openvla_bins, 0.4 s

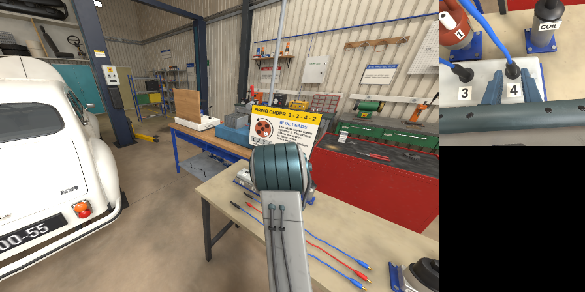R 364 223 774, 48 42 78, 73 30 -61, 26. Base. Camera 654, 0 -90 -43

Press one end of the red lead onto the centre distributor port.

134 134 139 128 127 128 61 128 128 128
